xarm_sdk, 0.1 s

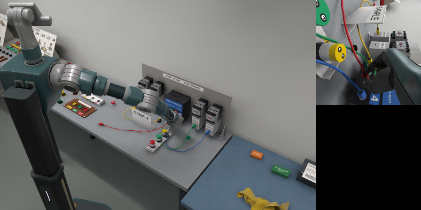R 478 -527 81, 70 -23 -68, 38 92 8, 3, tips 16 34 124, 17 59 126, 7 45 63, -10 43 56, -22 42 51. Base. Camera -897 -792 1255, 77 20 -61, 23 -97 -2
arm.set_servo_cartesian([478.2, -527.5, 80.6, 173.0, 46.7, 152.2])
arm.set_gripper_position(23)
arm.move_thumb(16.1, 34.3, 124.3)
arm.move_index(16.5, 58.8, 125.6)
arm.move_middle(6.5, 45.0, 62.8)
arm.move_ring(-9.9, 43.1, 55.6)
arm.move_little(-21.7, 41.7, 50.9)
base.move(0.0, 0.0, 0.0)

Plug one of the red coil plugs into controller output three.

arm.set_servo_cartesian([481.4, -529.5, 76.7, 173.5, 46.2, 152.6])
arm.set_gripper_position(0)
arm.move_thumb(18.4, 49.4, 119.3)
arm.move_index(18.1, 43.4, 120.4)
arm.move_middle(6.5, 45.0, 63.0)
arm.move_ring(-10.0, 43.2, 55.3)
arm.move_little(-21.2, 41.7, 51.2)
